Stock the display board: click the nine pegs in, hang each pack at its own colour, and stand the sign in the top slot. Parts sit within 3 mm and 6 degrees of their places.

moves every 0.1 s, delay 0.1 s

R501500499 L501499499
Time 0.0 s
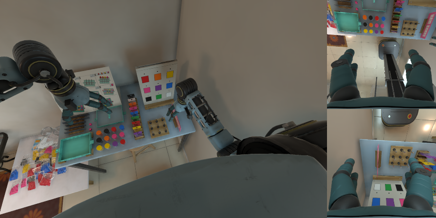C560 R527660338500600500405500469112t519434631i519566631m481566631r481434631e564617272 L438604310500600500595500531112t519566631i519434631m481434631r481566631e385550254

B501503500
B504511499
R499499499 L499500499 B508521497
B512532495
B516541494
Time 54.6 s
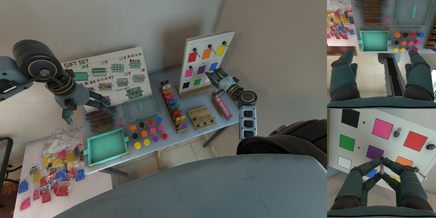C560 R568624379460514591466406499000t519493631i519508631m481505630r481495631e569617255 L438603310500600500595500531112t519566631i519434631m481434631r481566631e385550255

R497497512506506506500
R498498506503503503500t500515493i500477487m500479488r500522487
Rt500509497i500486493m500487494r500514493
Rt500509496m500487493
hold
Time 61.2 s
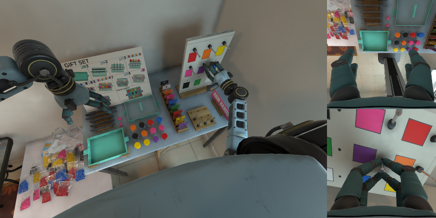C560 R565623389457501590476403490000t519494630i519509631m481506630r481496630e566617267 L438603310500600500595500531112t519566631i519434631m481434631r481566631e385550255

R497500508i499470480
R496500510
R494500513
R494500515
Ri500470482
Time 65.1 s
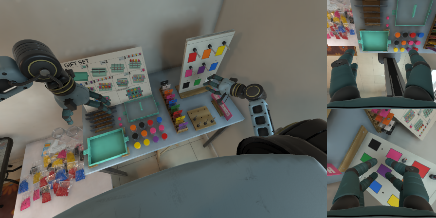C560 R563632367445549568441420510016t519484631i519516631m481516631r481483631e589610253 L438603310500600500595500531112t519566631i519434631m481434631r481566631e385550255

R483527466475488469500e520488525
R482530466474490469500r500501500e513491532
R483531466474492469500e506493539
R485532469474494470500e497497541
R487531473476496472500e487501541
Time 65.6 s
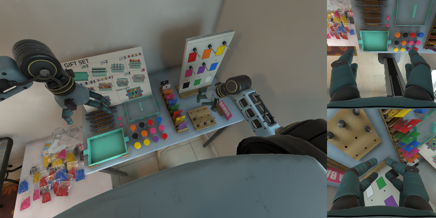C560 R555647350471592527408465519016t519484631i519516631m481516631r481484631e598605264 L438603310500600500595500531112t519566631i519434631m481434631r481566631e385550255

R491525480481497478500e484503534
R494517487487498485500
R497509492492499492500
R499504496
hold
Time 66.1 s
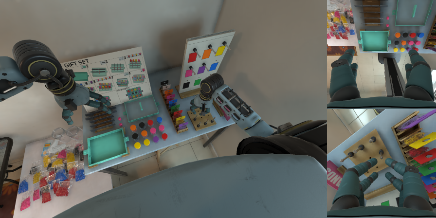C560 R552657341499600502402498520016t519484631i519516631m481516631r481484631e593606276 L438604310500600500595500531112t519566631i519434631m481434631r481566631e385550254

R500500499
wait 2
R500502500
R500505500
R500512500
R500519501
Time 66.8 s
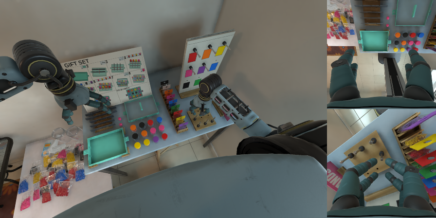C560 R551659341500600500402500520016t519484631i519516631m481516631r481484631e593606277 L438603310500600500595500531112t519566631i519434631m481434631r481566631e385550255

R500524500
R500526500
R500523499
R500517499t500504500i500496500m500497500r500504500
R500510499t500505500i500495500m500496500r500505500
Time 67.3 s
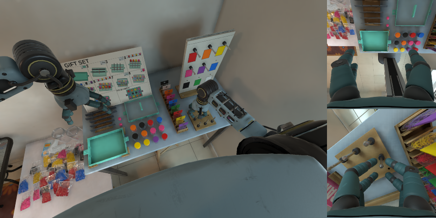C560 R551668341500600499402500520016t519484631i519516631m481516631r481484631e591607276 L438603310500600500595500531112t519566631i519434631m481434631r481566631e385550255

R500505499t500505500i500495500m500496500r500505500
Rt500505500i500495500m500496500r500505500
Rt500505500i500495500m500496500r500505500
R500500499t500505500i500495500m500496500r500505500
Rt500500499i500499500m500496500r500505500
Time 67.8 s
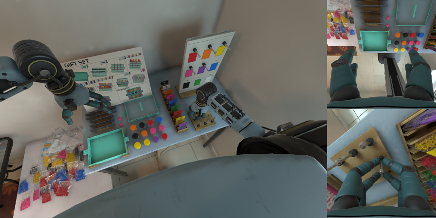C560 R551671341500600500402500520003t519490631i519510632m481511631r481491631e590608276 L438603310500600500595500531112t519566631i519434631m481434631r481566631e385550255

Rm500496500
Rm500495500
R500497499t500508497i500489495m500492496r500509495
R500493499t500516493i500478488m500481489r500520488
R501484500501500501500t500522489i500469481m500472481r500530480
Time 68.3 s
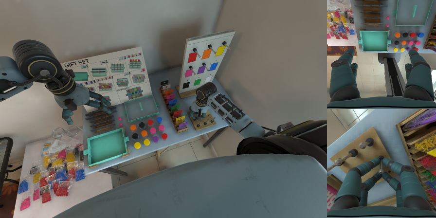C560 R551671341500600499402500520003t519490631i519509632m481507632r481494632e590608276 L438603310500600500595500531112t519566631i519434631m481434631r481566631e385550255

R502473500502500501500i500469480r500529480
R505463504505501505500t500515493i500474485m500478487r500523486
R510456510510502510500t500515492r500523485
R518456519516503516500t500518491i500472483m500475484r500526483e521491478
R524458526522504522500t500519489i500469480m500473481r500528480e519493469
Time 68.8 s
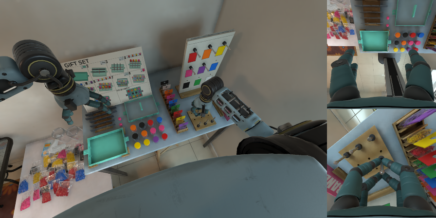C560 R553659343495600506402494521000t519493630i519508631m481506630r481496630e595605274 L438603310500600500595500531112t519566631i519434631m481434631r481566631e385550254

R530462532525506525500m500473482e513497464
R533465535527508527500
R535467536527510527500
R535470536526512528500
R535472536526515528500
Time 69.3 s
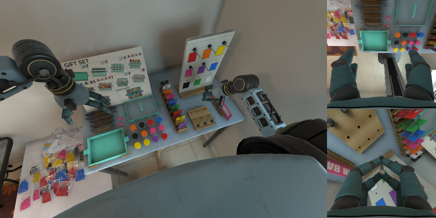C560 R564642358462583541414452519000t519493630i519508631m481506630r481496630e600604260 L438603310500600500595500531112t519566631i519434631m481434631r481566631e385550255

R534474535526517527500
R532476534525519526500
R530478533525519526500
R528480533525520525500
R525482534524521524500
